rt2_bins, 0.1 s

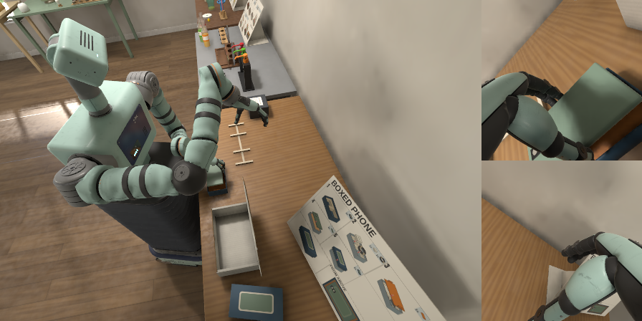R 491 69 1155, 0 0 -100, 100 1 0, 81, tips 13 -10 103, 18 89 104, 3 90 105. L 307 57 854, 2 -5 -100, -97 -25 0, 67, tips 13 0 105, 17 -79 106, 3 -80 105. Base. Camera 569 -499 1692, -14 59 -79, 99 11 -9

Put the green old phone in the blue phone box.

0 128 128 128 128 128 128 0 128 128 128 128 128 128 128 128 128 128 128 124 125 127 128 90 128 128 128 128 128 128 128 128 128 128 128 128
